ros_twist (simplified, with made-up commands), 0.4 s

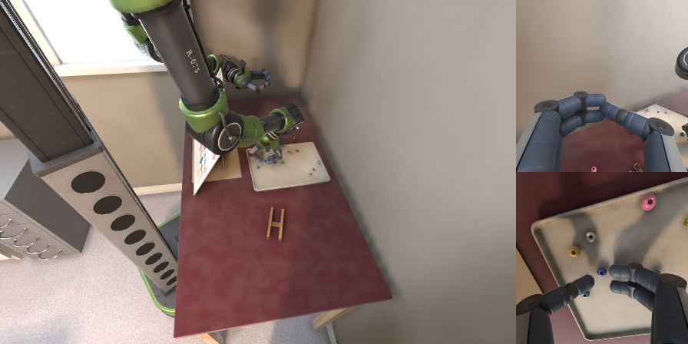R 411 -113 12, -2 2 -100, 80 -60 -3, 18, tips 0 -18 129, 12 17 131, -12 17 131. L 588 80 210, 60 -80 5, -78 -60 -19, 0, tips 0 5 129, 12 -4 130, -12 -4 130. Base. Camera -34 -595 732, 41 49 -77, 78 -62 2

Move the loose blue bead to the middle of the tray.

right_twist: {linear: {x: 0.001, y: -0.001, z: -0.011}, angular: {x: 0.00, y: 0.00, z: 0.00}}
right_gripper: {position: 0.018}
right_thumb: {thumb_x: 0.000, thumb_y: 0.000, thumb_z: 0.000}
right_index: {index_x: 0.000, index_y: 0.000, index_z: 0.000}
right_middle: {middle_x: 0.000, middle_y: 0.000, middle_z: 0.000}
left_twist: {linear: {x: 0.000, y: 0.000, z: 0.000}, angular: {x: 0.00, y: 0.00, z: 0.00}}
left_gripper: {position: 0.000}
left_thumb: {thumb_x: 0.000, thumb_y: 0.000, thumb_z: 0.000}
left_index: {index_x: 0.000, index_y: 0.000, index_z: 0.000}
left_middle: {middle_x: 0.000, middle_y: 0.000, middle_z: 0.000}
cmd_vel: {linear: {x: 0.000, y: 0.000}, angular: {z: 0.000}}
